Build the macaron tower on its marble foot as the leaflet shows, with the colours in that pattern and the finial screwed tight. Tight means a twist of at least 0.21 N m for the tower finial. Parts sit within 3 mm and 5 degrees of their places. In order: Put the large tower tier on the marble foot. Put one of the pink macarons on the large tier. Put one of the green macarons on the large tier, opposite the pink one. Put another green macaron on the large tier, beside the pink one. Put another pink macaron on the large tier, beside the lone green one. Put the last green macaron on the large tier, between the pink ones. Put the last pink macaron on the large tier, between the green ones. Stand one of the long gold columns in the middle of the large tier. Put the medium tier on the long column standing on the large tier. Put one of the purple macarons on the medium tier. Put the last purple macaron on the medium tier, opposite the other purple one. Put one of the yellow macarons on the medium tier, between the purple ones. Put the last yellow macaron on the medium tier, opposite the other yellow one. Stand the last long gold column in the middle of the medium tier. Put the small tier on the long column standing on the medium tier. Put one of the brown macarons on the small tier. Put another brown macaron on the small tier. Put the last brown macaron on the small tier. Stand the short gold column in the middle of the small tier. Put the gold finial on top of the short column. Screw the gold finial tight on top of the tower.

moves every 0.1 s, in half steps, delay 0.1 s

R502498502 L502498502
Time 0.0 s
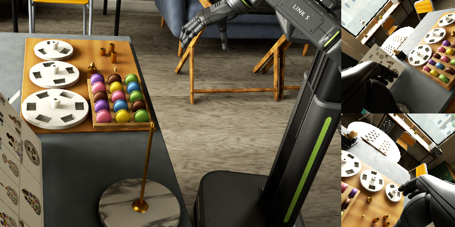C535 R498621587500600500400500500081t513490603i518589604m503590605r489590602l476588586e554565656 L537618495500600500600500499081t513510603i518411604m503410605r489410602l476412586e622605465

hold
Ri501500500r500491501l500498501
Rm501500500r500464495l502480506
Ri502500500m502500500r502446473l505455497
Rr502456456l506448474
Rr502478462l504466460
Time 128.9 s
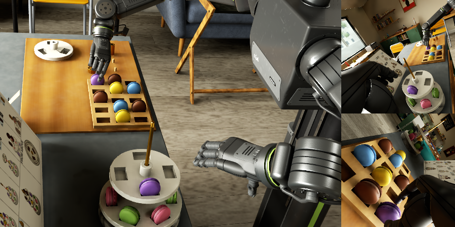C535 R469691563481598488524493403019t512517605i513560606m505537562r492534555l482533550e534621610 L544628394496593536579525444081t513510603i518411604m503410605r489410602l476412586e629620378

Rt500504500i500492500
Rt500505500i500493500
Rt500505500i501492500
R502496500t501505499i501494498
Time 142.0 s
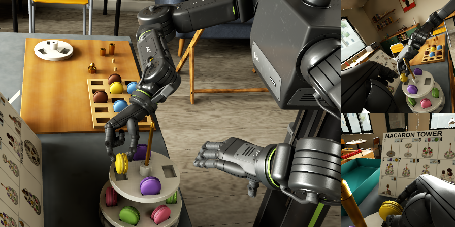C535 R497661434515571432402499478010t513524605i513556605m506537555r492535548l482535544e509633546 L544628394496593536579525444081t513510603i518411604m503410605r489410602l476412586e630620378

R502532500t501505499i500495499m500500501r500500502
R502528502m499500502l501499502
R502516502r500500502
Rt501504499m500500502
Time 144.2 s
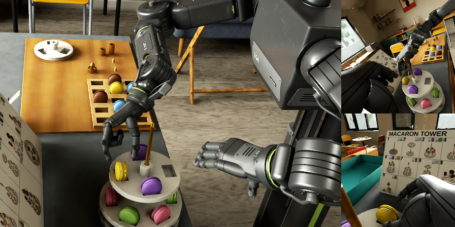C535 R496661438520575437405499468028t513512605i513567606m505537561r492534554l482533548e508630548 L544628394496593536579525444081t513510603i518411604m503410605r489410602l476412586e630620378

R479504655531436514500e493398628
R478514667529436516500e507406627
R478520671527436516500l501500501
R480522671523438517500
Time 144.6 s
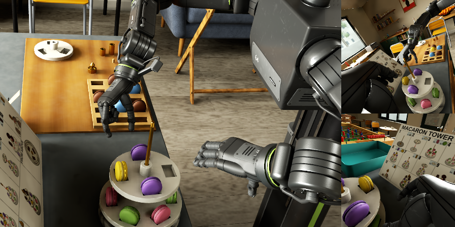C535 R493663463531586460421500439029t513510605i513568606m505537562r492534555l482533549e506616567 L544628394496593536579525444081t513510603i518411604m503410605r489410602l476412586e629621378

R480524671521438517500
R484524671519440519500
R486526673517440519500
R486528673515438519500
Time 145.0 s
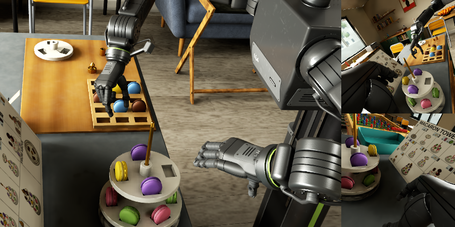C535 R490667490531593481445501416029t513510605i513568606m505537562r492534555l482532550e511609585 L544628394496593536579525444081t513510603i518411604m503410605r489410602l476412586e629621378

R488528674515438519500e559510584
R488528674513438521500e558506574
R490530674511438521500
R490534674509438521500
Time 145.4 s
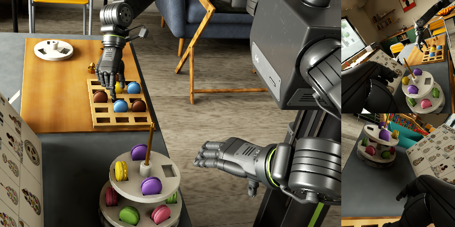C535 R487672518524597497475503403029t513510605i513568606m505537562r492534555l482532550e521611600 L544628394496593536579525444081t513510603i518411604m503410605r489410602l476412586e629621378

R490538670507438520500
R493542654505442518500
R494546632505448516500
R498548594503460512500e517506513
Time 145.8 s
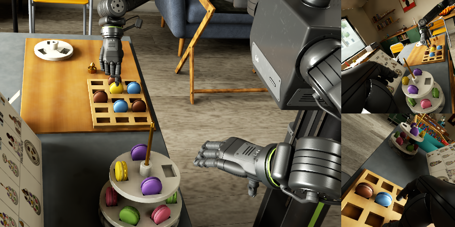C535 R485678544512599506507505400029t513510605i513568606m505537562r492534555l482532550e530613608 L544628394496593536579525444081t513510603i518411604m503410605r489410602l476412586e629621378

R498544560503470510500
R500532532
R501518514
hold
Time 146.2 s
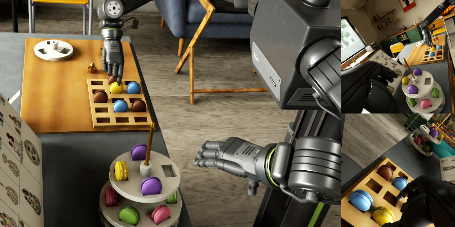C535 R484684554506599508522507403029t513510605i513568606m505537562r492534555l482532550e532614610 L544628394496593536579525444081t513510603i518411604m503410605r489410602l476412586e629621378

hold
hold
R502518500t500502500i500498500
R502534498t500505500i500495500
R502542498
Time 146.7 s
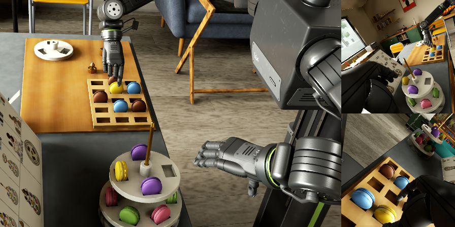C535 R484685554505599509523507403029t513511605i513568606m505537562r492534555l482532550e532615610 L544628394496593536579525444081t513510603i518411604m503410605r489410602l476412586e629621378

R502536498498500502500t500505500i500495500
Rt500505500i500494500
R502510498t500505500i500494500
R502502498500500500500t500505500i500494500
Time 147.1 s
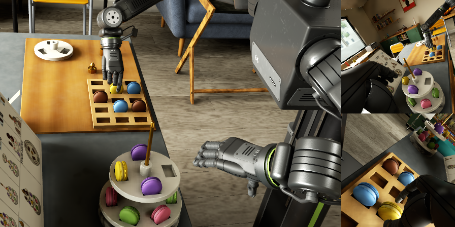C535 R484691553505600508523507403020t513516605i513562606m505537562r492534555l482532550e531617609 L544628394496593536579525444081t513510603i518411604m503410605r489410602l476412586e629621378

Rt499506499i500493499
Rt499506499i500493499
R502496502t499503500i500494500
R502478502t500504499i500496499
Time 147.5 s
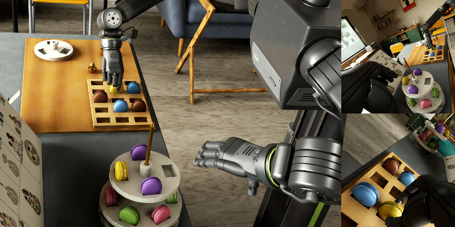C535 R484692553505600508523507403012t513521605i513555605m505537562r492534555l482532550e531618608 L544628394496593536579525444081t513510603i518411604m503410605r489410602l476412586e629621378

R504458498498498504500t501508498i501492498m500500498r500500498l500500498
R513438481493486516500m500500497
R525428457484472531500t501510498i501491498r500500497
R538432428475458547500m500500497l501500498
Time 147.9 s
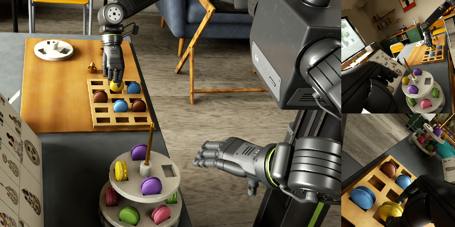C535 R484687552503600507524506403011t513522605i513554606m505537561r492534554l482533549e532616610 L544628394496593536579525444081t513510603i518411604m503410605r489410602l476412586e629621378

R550444405465448554500m500500497r500500498
R557456385459442556500e514500509
R560466371455438553500m500500497r500500498l500500498e498506498
R560470363453436547500
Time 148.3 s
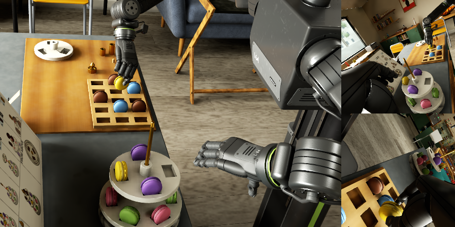C535 R490677538476597489547502412011t513522605i512554606m505537557r492534552l483533547e536614614 L544628394496593536579525444081t513510603i518411604m503410605r489410602l476412586e629620378

R560472357453434541500
R561472353454432533500m500500498r500501498l500501499
R559472351458432528500
R557470349461434522500e429546416
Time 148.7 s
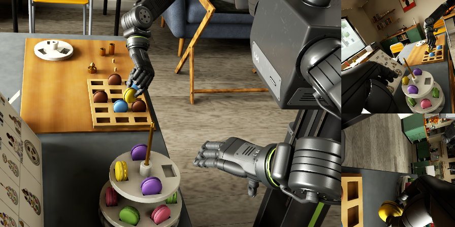C535 R499672515464582456576497434011t513522605i512554606m505537555r492534550l482533545e532618610 L544628394496593536579525444081t513510603i518411604m503410605r489410602l476412586e629620378

R555468347467434516500e422544397
R553466347471436512500e419538379
R553464345477438509500r499501499l500501499e420534361
R551460345486440507500e425522343
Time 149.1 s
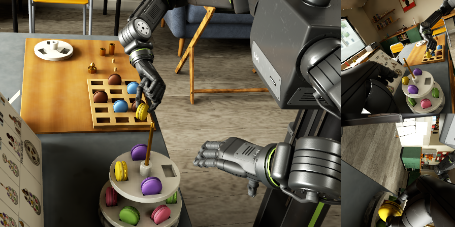C535 R508667490478568430594497467011t513522605i512554606m506537554r492535549l482534545e520625595 L544628394496593536579525444081t513510603i518411604m503410605r489410602l476412586e629620378

R551458345494442506500e432508326
R549458345502444506500e443490310
R549460349510448507500e458474301
R546468358518458509500e475460306
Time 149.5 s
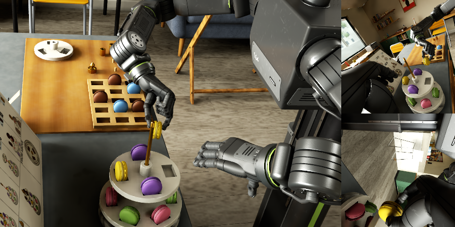C535 R516661464500564423600499499011t513522605i512554606m506537554r491536548l482535544e509627568 L544628394496593536579525444081t513510603i518411604m503410605r489410602l476412586e629620378

R541478376523468511500e494458325
R529500412521484511500e504466372
R519518449518496509500
R509520479510502507500
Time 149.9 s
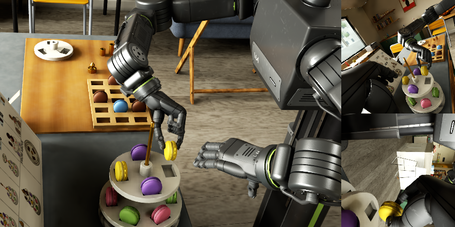C535 R523657443513572432598502521011t513522605i512554606m506537554r491536548l482535544e506621539 L544628394496593536579525444081t513510603i518411604m503410605r489410602l476412586e629620378

hold
R502504502
hold
R502500502
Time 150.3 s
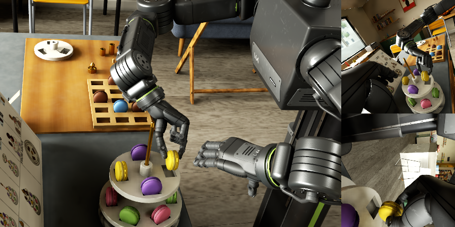C535 R524660441510575435598504520011t513522605i512554606m506537554r491536548l482535544e506620535 L544628394496593536579525444081t513510603i518411604m503410605r489410602l476412586e629621378

hold
R500506504500498500500t500507498m500500501
R496518506500490496500t500506499i501492498r500500501l500500501
R494528506500488496500i501493498m500500502
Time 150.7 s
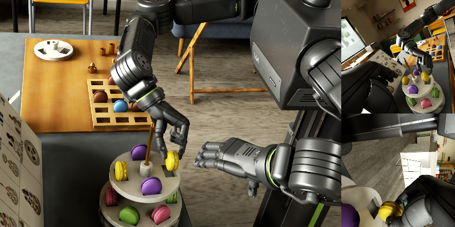C535 R524660441510575435598504520011t513522605i512554606m506537554r491536548l482535544e506620535 L544628394496593536579525444081t513510603i518411604m503410605r489410602l476412586e629621378

R496530506t500506499i501494498m500500502r500499502
R498524504m500500502l501499501
R502518502t501506499i501495499m500500502l501499501
R502510502r500500501l501499501
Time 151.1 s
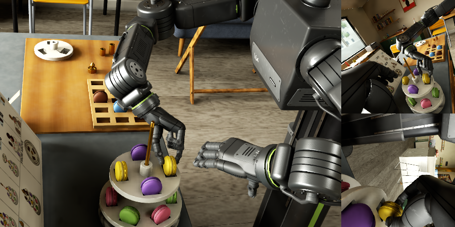C535 R523665441515575436597502525012t513521605i513554606m506537556r491535550l482534545e508623533 L544628394496593536579525444081t513510603i518411604m503410605r489410602l476412586e629621378

Rt501505499m500500502r500500501l500500501
Rt500505499r500500501l500500501
Rr500500501
hold
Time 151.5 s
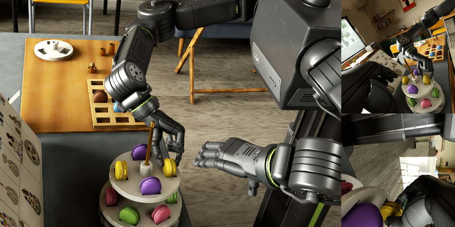C535 R523666441515575436597502525011t513522605i513555606m506537558r491535551l482534546e508624533 L544628394496593536579525444081t513510603i518411604m503410605r489410602l476412586e629621378

hold
hold
hold
hold
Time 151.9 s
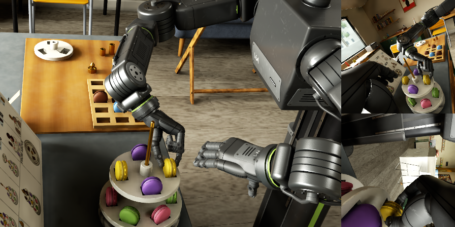C535 R523666441515575436597502525011t513522605i513555606m506537558r491535552l482534547e508624533 L544628394496593536579525444081t513510603i518411604m503410605r489410602l476412586e629621378

hold
hold
hold
hold
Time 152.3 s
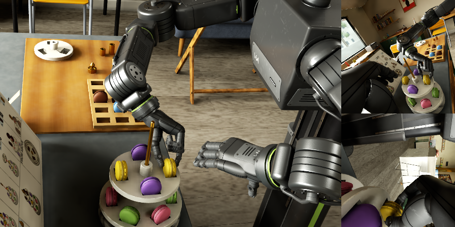C535 R523666441515575436597502525011t513522605i513555606m506537558r491535552l482534547e508624533 L544628394496593536579525444081t513510603i518411604m503410605r489410602l476412586e629621378

hold
hold
hold
hold
